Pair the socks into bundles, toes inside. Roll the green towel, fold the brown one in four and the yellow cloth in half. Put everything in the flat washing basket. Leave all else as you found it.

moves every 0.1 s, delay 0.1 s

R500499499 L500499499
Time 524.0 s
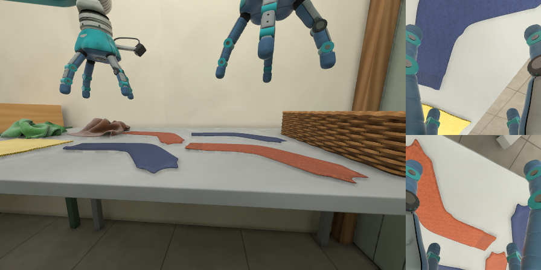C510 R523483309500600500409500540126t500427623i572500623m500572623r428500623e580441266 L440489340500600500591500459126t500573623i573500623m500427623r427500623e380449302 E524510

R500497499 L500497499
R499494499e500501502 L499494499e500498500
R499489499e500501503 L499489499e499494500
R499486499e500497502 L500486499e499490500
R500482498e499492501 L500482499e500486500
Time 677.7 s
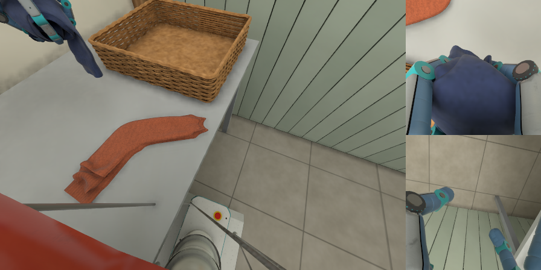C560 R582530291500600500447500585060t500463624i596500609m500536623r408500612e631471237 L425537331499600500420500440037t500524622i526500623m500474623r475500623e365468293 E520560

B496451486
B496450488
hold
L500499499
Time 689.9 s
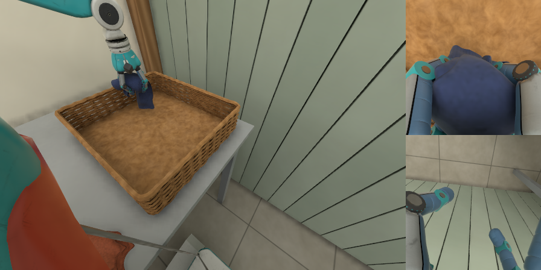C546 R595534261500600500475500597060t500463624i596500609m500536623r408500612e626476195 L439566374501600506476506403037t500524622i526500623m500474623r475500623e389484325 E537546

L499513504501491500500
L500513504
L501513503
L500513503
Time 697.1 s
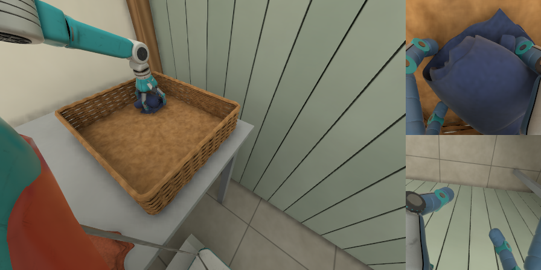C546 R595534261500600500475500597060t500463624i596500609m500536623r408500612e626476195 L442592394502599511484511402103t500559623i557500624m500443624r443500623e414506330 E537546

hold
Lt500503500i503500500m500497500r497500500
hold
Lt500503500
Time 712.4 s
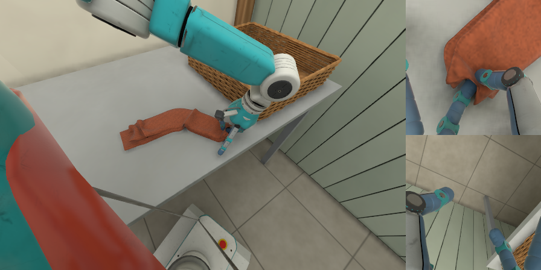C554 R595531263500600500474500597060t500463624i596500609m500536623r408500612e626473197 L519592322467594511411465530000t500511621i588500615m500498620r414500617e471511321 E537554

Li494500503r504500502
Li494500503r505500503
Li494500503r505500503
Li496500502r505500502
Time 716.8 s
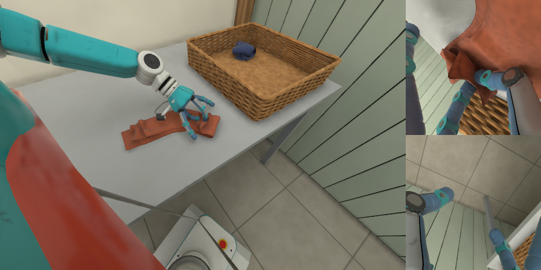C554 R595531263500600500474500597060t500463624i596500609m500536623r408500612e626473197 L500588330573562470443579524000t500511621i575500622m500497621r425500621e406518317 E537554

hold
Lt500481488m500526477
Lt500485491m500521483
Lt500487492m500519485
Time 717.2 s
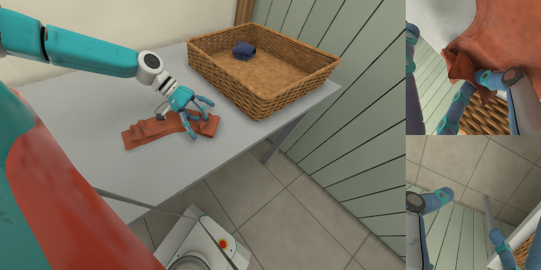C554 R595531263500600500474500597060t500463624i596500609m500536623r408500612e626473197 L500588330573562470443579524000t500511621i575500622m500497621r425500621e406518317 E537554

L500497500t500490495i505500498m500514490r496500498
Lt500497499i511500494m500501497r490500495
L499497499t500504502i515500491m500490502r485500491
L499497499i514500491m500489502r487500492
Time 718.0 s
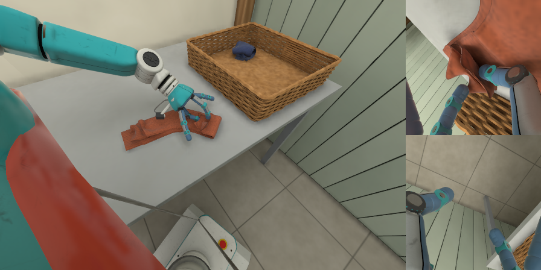C554 R595531263500600500474500597060t500463624i596500609m500536623r408500612e626473197 L500586330573562470443579524023t500518623i595500610m500482623r407500611e405517318 E537554

L491495503t500504500m500496500
L489495504500500501500t500503500i503500497m500497500
L490494503500500501500t500503500i503500497m500497500
L493492503501500502500t500503500m500496500
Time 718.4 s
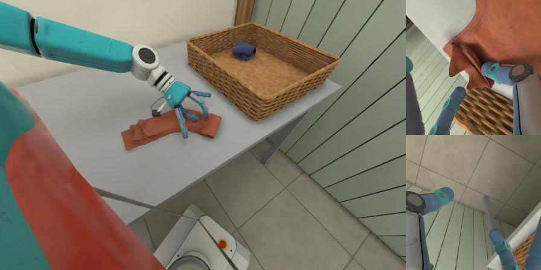C554 R595531263500600500474500597060t500463624i596500609m500536623r408500612e626473197 L496585332572563470442577524031t500522623i593500611m500478623r403500608e402514318 E537554

L496491502502500504500t500503500i503500497
L499490501503501506500t500503500m500496500
L500489499503501508500t500503500
L500486499504500508500t500503500m500497500
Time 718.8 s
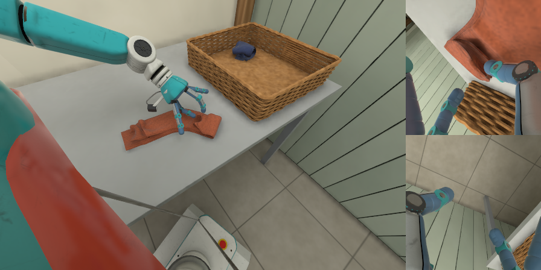C554 R595531263500600500474500597060t500463624i596500609m500536623r408500612e626473197 L495581333567569472437572527038t500526623i593500611m500474623r403500608e401509322 E537554

L500484500504499508500t500503500m500497500
L501483500503499508500t500503500m500496500
L501482500503500508500t500504500m500496500e504480514
L501481499503500508500
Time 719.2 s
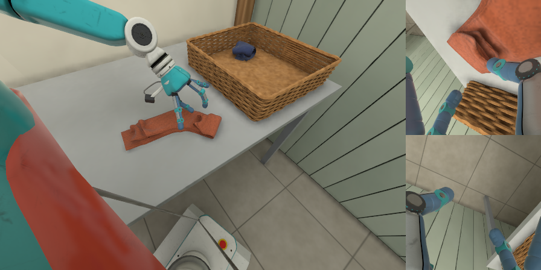C554 R595531263500600500474500597060t500463624i596500609m500536623r408500612e626473197 L495575332558578476428563530046t500530623i593500611m500471623r403500608e402500328 E537554

L501487500502500505500
L500495499
hold
hold
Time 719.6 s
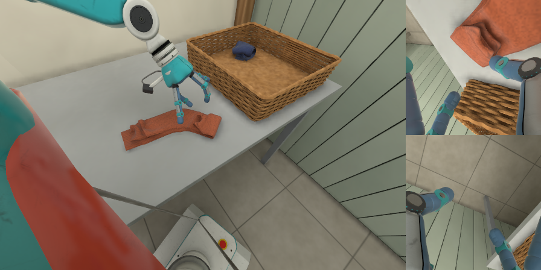C554 R595531263500600500474500597060t500463624i596500609m500536623r408500612e626473197 L495571332553582478424557532050t500532623i593500611m500468623r403500608e403497330 E537554

L508500496503500506500
L515502493505499513500
L518503493506499515500
L517504494506499515500
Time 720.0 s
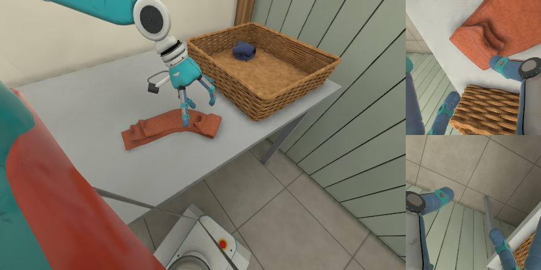C554 R595531263500600500474500597060t500463624i596500609m500536623r408500612e626473197 L500573330540590483417544534051t500532623i593500611m500468623r403500608e411498333 E537554

L516504495506499515500
L514505495507499515500
L513506495507499516500
L512506495506499516500
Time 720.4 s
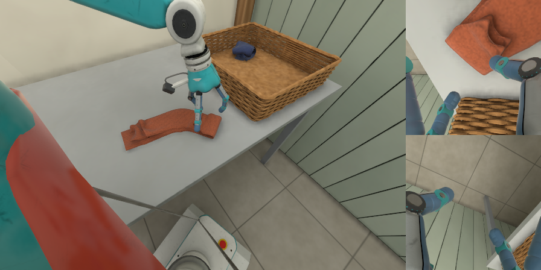C554 R595531263500600500474500597060t500463624i596500609m500536623r408500612e626473197 L506576329519598492409520536051t500532623i593500611m500468623r403500608e427501336 E537554

L510506496506498515500
L507507496506498515500
L505507497506499515500
L504507498506499514500
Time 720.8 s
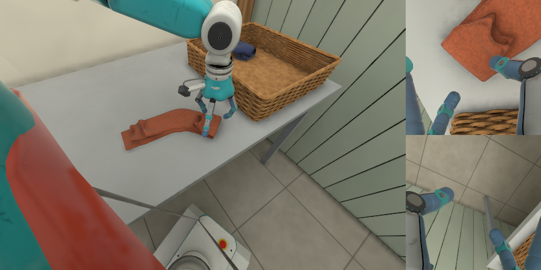C554 R595531263500600500474500597060t500463624i596500609m500536623r408500612e626473197 L509580327496600501406496534051t500532623i593500611m500468623r403500608e443504335 E537554

L502508499504500509500
L500509499
L498510499
L499511499
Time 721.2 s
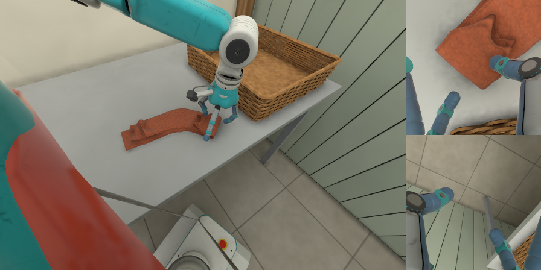C554 R595531263500600500474500597060t500463624i596500609m500536623r408500612e626473197 L509584327488599504407487534051t500532623i593500611m500468623r403500608e448506333 E537554

L499512500
L499512500
L498513500
L497512500t500497500i503500497m500502500
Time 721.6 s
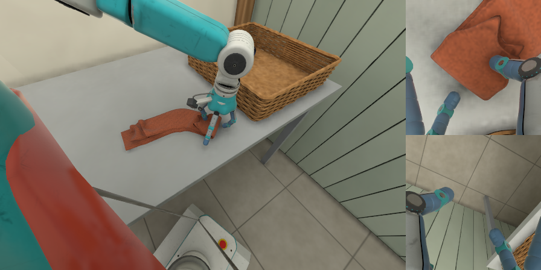C554 R595531263500600500474500597060t500463624i596500609m500536623r408500612e626473197 L509589328488599504407487534051t500532623i593500611m500468623r403500608e449508332 E537554

L496507500t500496499m500505499r501500501
L497501500501500501500t500497500m500503500r501500500
L497500500501500502500t500496499m500505499
L497499500501500502500t500490497i501500499m500513496r502500502
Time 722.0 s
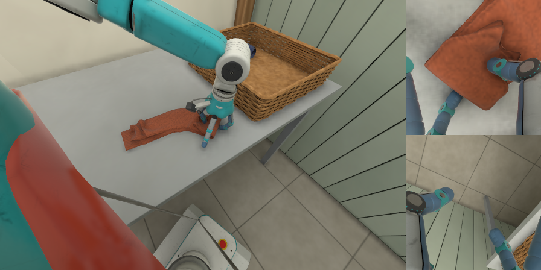C554 R595531263500600500474500597060t500463624i596500609m500536623r408500612e626473197 L508592328487599505407486534044t500528623i592500612m500472622r405500610e449509331 E537554

L496499501501500502500t500482493i499500501m500524490r503500502
L497499501501500502500t500476488i497500502m500532482r504500503
L498499501501500502500t500481490i496500503m500525485r505500504
L498498500501500502500t500489495i496500503m500513493r505500504
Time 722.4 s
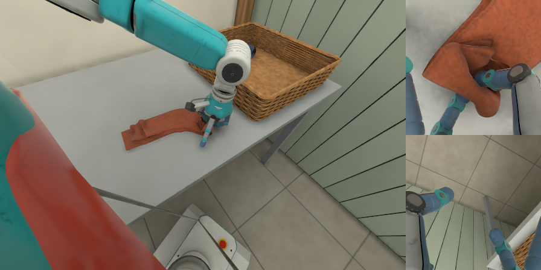C554 R595531263500600500474500597060t500463624i596500609m500536623r408500612e626473197 L507592328484598506407482534003t500510616i589500614m500494614r410500614e450509331 E537554

L498498500501499503500t500495499i494500504m500506499r506500504
L497499500501500504500t500492497m500510496r504500503
L497499500501500504500t500490496i497500502m500511496
L497499500502500504500t500490497i497500502m500509498r503500502
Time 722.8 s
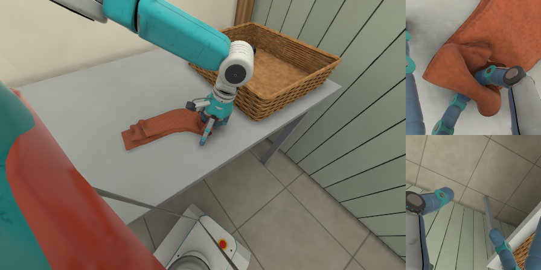C554 R595531263500600500474500597060t500463624i596500609m500536623r408500612e626473197 L506592329479598508408478533003t500511619i584500618m500494615r415500617e451509330 E537554

L497499501502500505500t500492498m500506499r501500500
L497499501502500506500t500492498m500506499
L498499500502500506500i500500499r501500500
L498499500503500508500t500491496i501500499m500509496r503500502
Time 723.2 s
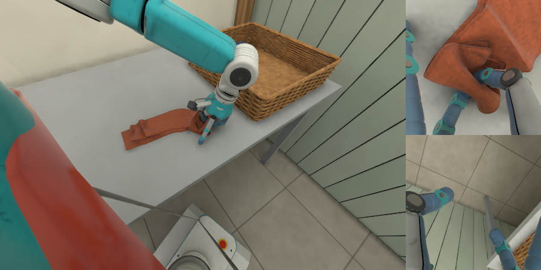C554 R595531263500600500474500597060t500463624i596500609m500536623r408500612e626473197 L504592329471595511411469532004t500510622i581500620m500493619r417500618e455509329 E537554

L498499500504500510500t500486491i500500499m500517490r505500503
L498499500504500511500i497500502r504500502
L499499500503500507500t500487492i496500502m500515491r502500501
Li495500502r501500500
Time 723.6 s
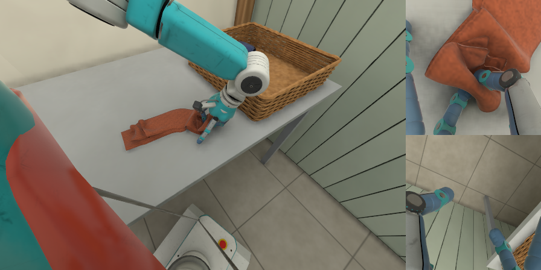C554 R595531263500600500474500597060t500463624i596500609m500536623r408500612e626473197 L503592330458589515416455530003t500510622i580500620m500494619r421500621e462510326 E537554

Li498500501r502500501
L499498499t500484490i498500501m500518488
Lt500479485m500524481r502500501
Lt500478484m500525479
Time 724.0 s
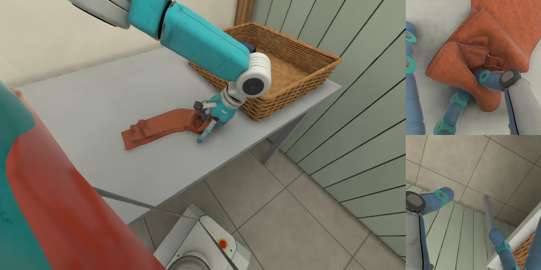C554 R595531263500600500474500597060t500463624i596500609m500536623r408500612e626473197 L503592330458589516416455530003t500510622i577500621m500494619r423500621e462510326 E537554

Lm500525479
Li499500500r501500500
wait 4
L499500499
hold
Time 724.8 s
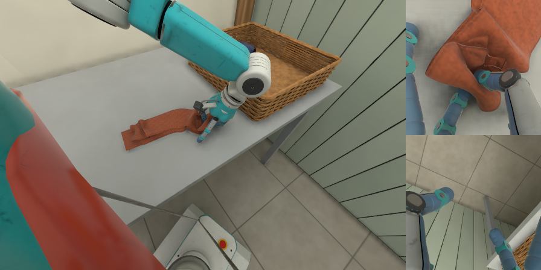C554 R595531263500600500474500597060t500463624i596500609m500536623r408500612e626473197 L503592330458589515416455530002t500510622i575500622m500494619r425500622e462510326 E537554

hold
hold
hold
hold
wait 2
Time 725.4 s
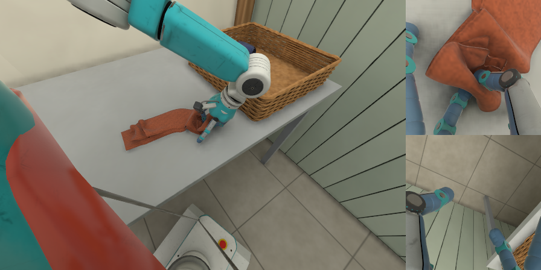C554 R595531263500600500474500597060t500463624i596500609m500536623r408500612e626473197 L503592329458589515416455530002t500510622i575500622m500494619r424500622e462510326 E537554

hold
hold
hold
hold
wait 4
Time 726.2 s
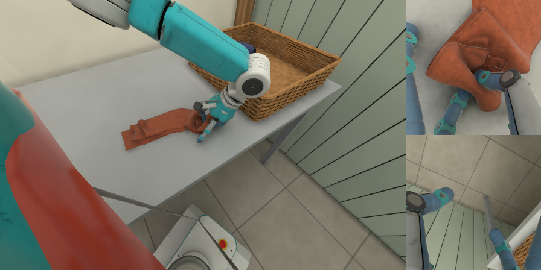C554 R595531263500600500474500597060t500463624i596500609m500536623r408500612e626473197 L503592329458589515416455530002t500510622i575500622m500494619r424500622e462510326 E537554

hold
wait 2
L499496500498500495500
L498492500496500490500e481492513
L497490501496500488500
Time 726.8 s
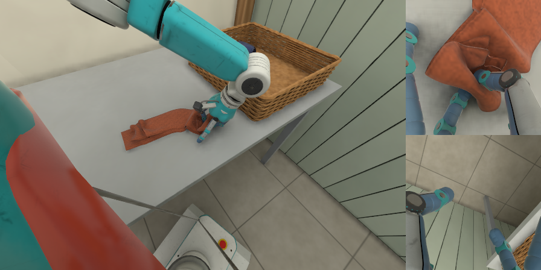C554 R595531263500600500474500597060t500463624i596500609m500536623r408500612e626473197 L503592329460591514415458531002t500510622i575500622m500494619r424500622e460510327 E537554

L497490501496500488500
L497491500496500488500
L497492500495500488500
L496493501495500488500
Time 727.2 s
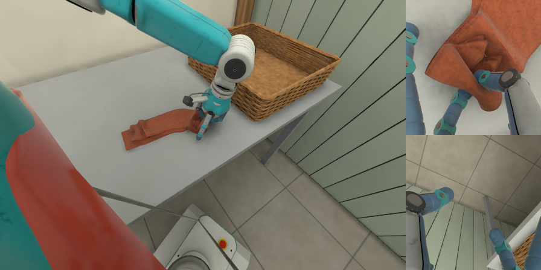C554 R595531263500600500474500597060t500463624i596500609m500536623r408500612e626473197 L503588330477597509409475533002t500510622i575500622m500494619r424500622e449506333 E537554

L496493501496500488500
L495493501495500487500
L494493501494500486500
L493493501494500485500
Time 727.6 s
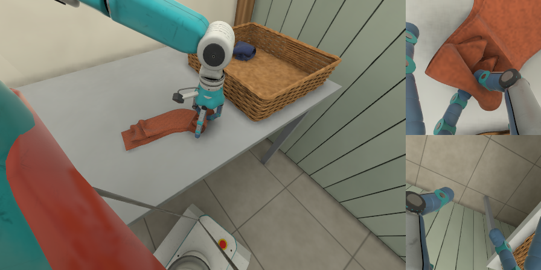C554 R595531263500600500474500597060t500463624i596500609m500536623r408500612e626473197 L501585330498600501406498534002t500509622i575500622m500494619r424500622e434504335 E537554

L493494502495500485500
L493494502495500486500
L492495502494500486500
L492496502494500485500
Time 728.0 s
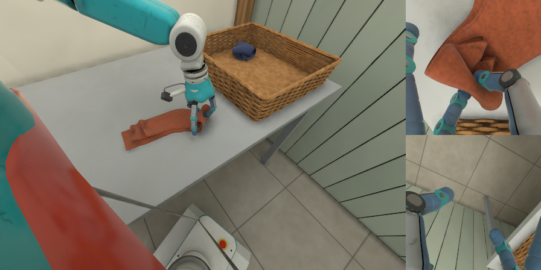C554 R595531263500600500474500597060t500463624i596500609m500536623r408500612e626473197 L499583331520598493408521533002t500509622i575500622m500494619r424500622e420502334 E537554

L492497502495500485500
L492498502495500486500
L491500502495501487500
L491500502496500488500
